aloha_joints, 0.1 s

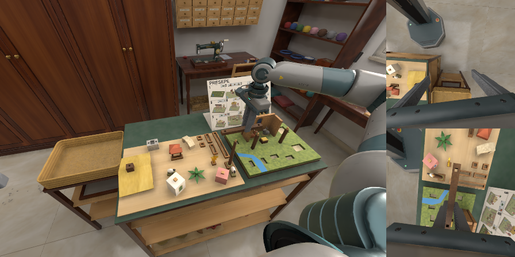R joints 103 79 -102 113 -87 90 -44, 485 -488 990, 0 0 -100, 98 -20 0, 19. L joints 114 61 -88 122 -68 102 -116, 462 317 1150, 0 0 -100, 0 100 0, 128. Torso joints 714. Base. Head -27 41. Camera 129 -39 1447, 67 -34 -66, -45 -89 0
[1.982, 1.060, -1.540, 2.129, -1.187, 1.787, -2.025, 1.00, 1.798, 1.371, -1.774, 1.979, -1.522, 1.564, -0.764, 0.15, 0.714, 0.000, 0.000, 0.000, -0.471, 0.724]

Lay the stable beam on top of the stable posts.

[1.982, 1.059, -1.541, 2.129, -1.188, 1.787, -2.025, 1.00, 1.787, 1.463, -1.756, 1.901, -1.543, 1.592, -0.924, 0.07, 0.714, 0.000, 0.000, 0.000, -0.470, 0.724]
